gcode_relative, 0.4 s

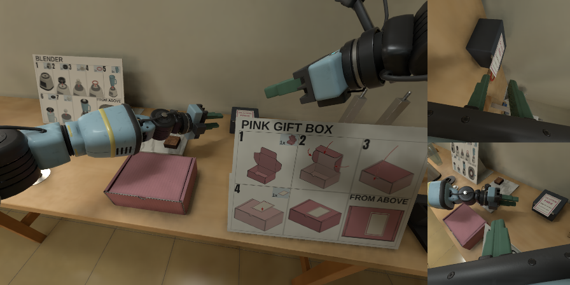R 510 -115 331, 59 58 -57, 70 -71 0, 0. L 703 -12 125, 53 -79 -30, 5 -33 94, 32. Base. Head 0 43. Camera 203 0 478, 73 0 -68, 0 -100 0

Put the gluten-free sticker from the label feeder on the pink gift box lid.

T2 G91 G1 X12.0 Y-21.6 Z-7.2 A-3.4 B5.8 C6.1 S31.8
